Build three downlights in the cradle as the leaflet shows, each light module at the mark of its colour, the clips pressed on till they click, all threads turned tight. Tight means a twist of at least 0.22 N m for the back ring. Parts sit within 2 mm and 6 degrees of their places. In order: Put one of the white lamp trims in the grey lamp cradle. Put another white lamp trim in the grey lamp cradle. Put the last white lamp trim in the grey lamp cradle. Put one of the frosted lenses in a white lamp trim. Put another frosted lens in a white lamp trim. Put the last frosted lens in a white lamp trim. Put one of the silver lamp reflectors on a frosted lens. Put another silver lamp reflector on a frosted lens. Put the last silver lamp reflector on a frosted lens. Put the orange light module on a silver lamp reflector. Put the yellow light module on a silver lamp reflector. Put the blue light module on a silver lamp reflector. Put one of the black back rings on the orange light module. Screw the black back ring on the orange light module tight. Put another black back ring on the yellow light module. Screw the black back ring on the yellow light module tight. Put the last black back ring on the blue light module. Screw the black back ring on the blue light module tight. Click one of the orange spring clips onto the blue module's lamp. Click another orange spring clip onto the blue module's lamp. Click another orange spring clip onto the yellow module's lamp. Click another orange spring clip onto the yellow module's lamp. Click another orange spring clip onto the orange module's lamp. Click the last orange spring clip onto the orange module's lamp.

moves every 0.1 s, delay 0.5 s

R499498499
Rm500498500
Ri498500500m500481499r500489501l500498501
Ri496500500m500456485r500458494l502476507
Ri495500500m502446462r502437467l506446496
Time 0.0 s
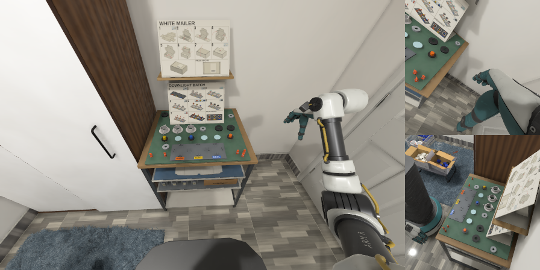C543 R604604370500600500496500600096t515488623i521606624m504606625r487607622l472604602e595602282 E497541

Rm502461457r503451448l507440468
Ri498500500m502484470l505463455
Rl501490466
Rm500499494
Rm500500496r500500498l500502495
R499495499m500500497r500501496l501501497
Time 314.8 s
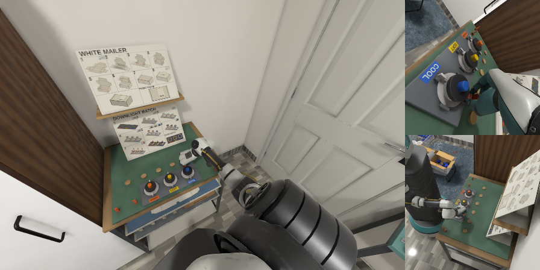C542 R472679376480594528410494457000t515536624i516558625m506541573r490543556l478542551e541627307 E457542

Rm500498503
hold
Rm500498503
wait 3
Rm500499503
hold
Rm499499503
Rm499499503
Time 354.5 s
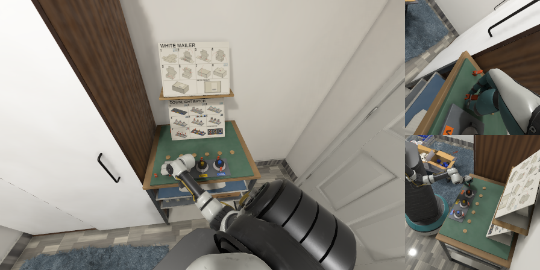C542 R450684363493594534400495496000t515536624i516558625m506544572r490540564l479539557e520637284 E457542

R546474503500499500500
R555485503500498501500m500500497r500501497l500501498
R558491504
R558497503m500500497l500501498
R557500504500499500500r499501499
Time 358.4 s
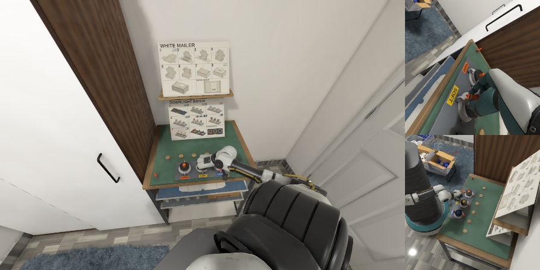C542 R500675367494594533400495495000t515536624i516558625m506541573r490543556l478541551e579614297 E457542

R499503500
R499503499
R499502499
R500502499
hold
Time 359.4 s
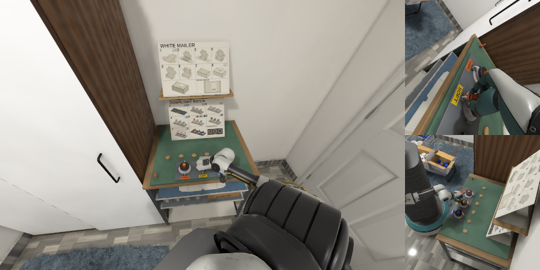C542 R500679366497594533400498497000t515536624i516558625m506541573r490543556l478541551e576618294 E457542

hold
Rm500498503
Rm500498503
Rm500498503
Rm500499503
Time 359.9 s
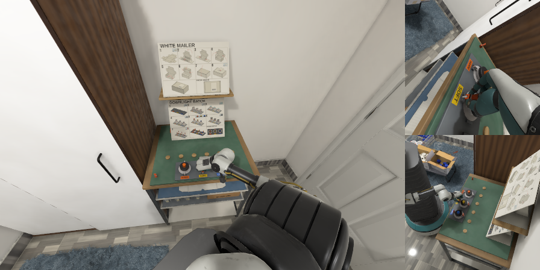C542 R500679366497594533400498497000t515536624i516558625m506540573r490543556l478541551e576618294 E457542

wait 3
Rm500499503
hold
Rm500499503
Rm500499503
Rm499499503
Rm499499503
hold
hold
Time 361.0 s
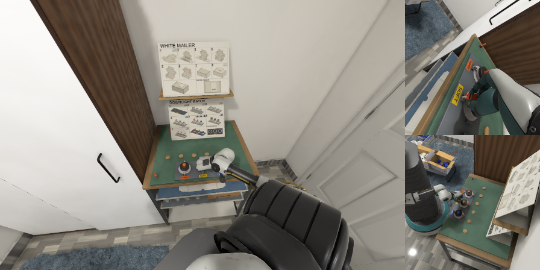C542 R500679366497594533400498497000t515536624i516558625m506536582r490543556l478541551e576618294 E457542

hold
R500502500499499500500
R501504500498498500500
R502506501m501501505
R502508501
R503510500499500499500m501503507
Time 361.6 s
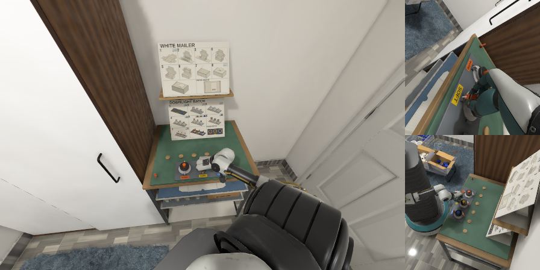C542 R500679366497594533400498497000t515536624i516557625m505534584r490543556l478541551e576618294 E457542

R503512500m500504508
R503512501m499504508
R503512501
R503513501
R503512501
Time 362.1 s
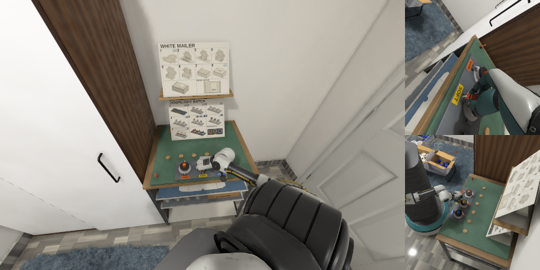C542 R500679367495594533400497495000t515536624i516558625m507533583r490543556l478541551e576618296 E457542

R503509500
R501505500
R500502500499500499500
R499500500
R499500499m500500504
Ri503483494m500500504
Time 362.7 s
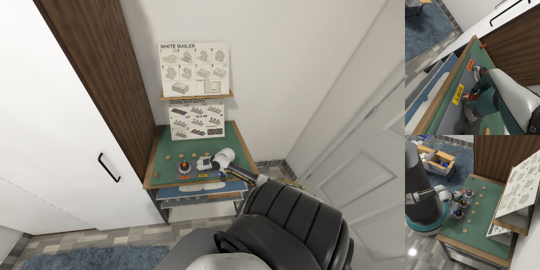C542 R500680368495594533400497495000t515536624i516558625m506534583r490543556l478541551e576618297 E457542

Rm500501505
Rm499502506
hold
Rt501514495i501491497m500501502
Rt500499500i500499500m501500499
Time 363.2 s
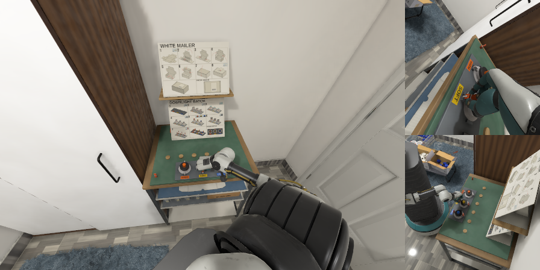C542 R500679367496595532400497495000t516536624i516558626m506534585r490543556l478541551e576617295 E457542

Rt500497500i500502500
R499500500t500496500i500504500
Rt500492500i499509499m500502500r500499502l500499501
Rt500492500m500506493r501497503l501497503
Rt500495500i500504499m500508490r500499505l501498505
Rm500506494r500499503
R499494499i500499500m500502500r500500502l500500502
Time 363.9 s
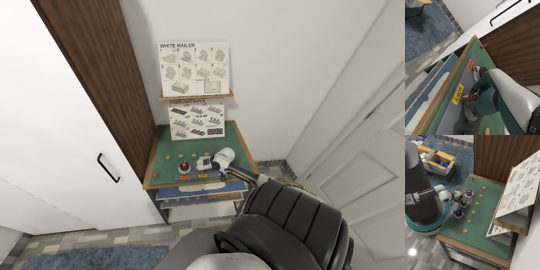C542 R500679366496595532400497495000t515534624i516560626m506534584r490543556l478541551e576617295 E457542

R499486499m500502500r500500502l500500502
R497478499m500501499r500500502
R494472499m500501499r500500502
R482475498r500500502l501500502
R463483497500499501500r500500502
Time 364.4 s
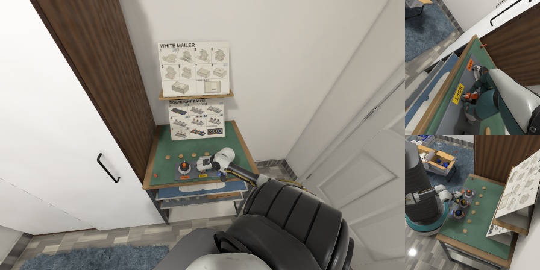C542 R500679366496595532400497495014t515526624i516568625m506542575r490541561l479539556e576617295 E457542

R447491496501498501500r500500502
R440495495l500500501
R439497494501499500500r500499501
R440498494500499501500
R442499495500498501500
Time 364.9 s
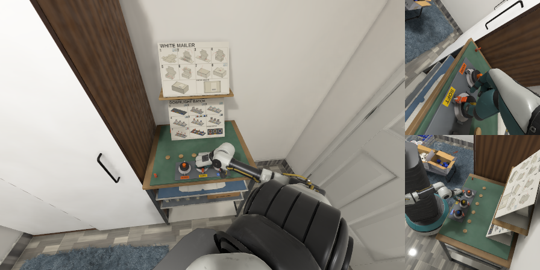C542 R496669366496595532400497495014t515526624i515567625m506543575r490541564l479539558e574617297 E457542

R442499495
R441499494501498500500
R440500494
R443502494501499501500
R445505494501499501500
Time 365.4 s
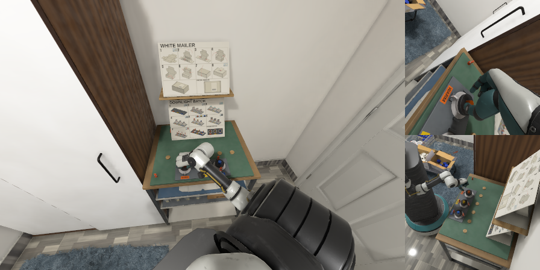C542 R468668364494594532400496492014t515526624i515567625m506543575r490540566l479539560e538635290 E457542

R458508495
R475507497
R491505498
R499501499
hold
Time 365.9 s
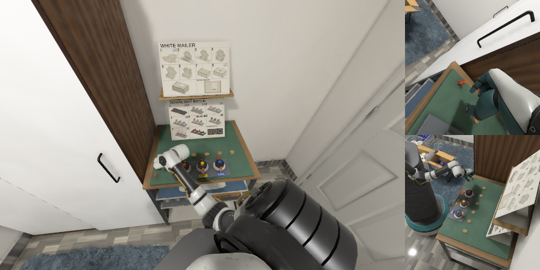C542 R439669362492594533401495490014t515526624i515567625m506543575r490540566l479539560e507634286 E457542

hold
hold
hold
hold
hold
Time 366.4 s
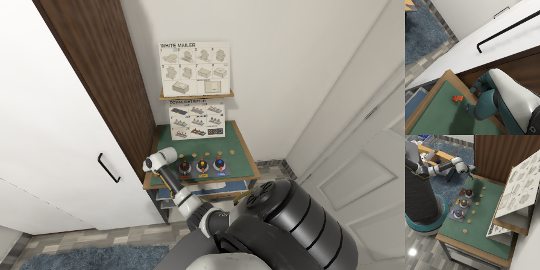C542 R430672361492594533401495489014t515526624i515567625m506543575r490540566l479539560e501632285 E457542

R500498498
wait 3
R500505499
R500513499
R500520499500501500500
R500521499
R500518498
R500514498
R500508499
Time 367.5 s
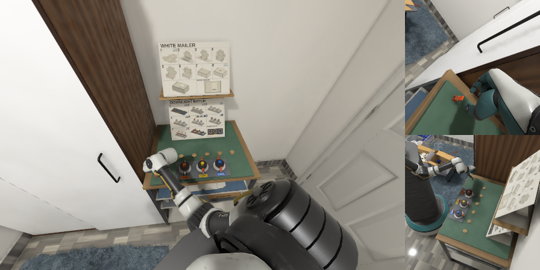C542 R430674361492594533401495489014t515526624i515567625m506543575r490540566l479539560e502633285 E457542

R500504499
hold
hold
hold
Rt500504500i500496500
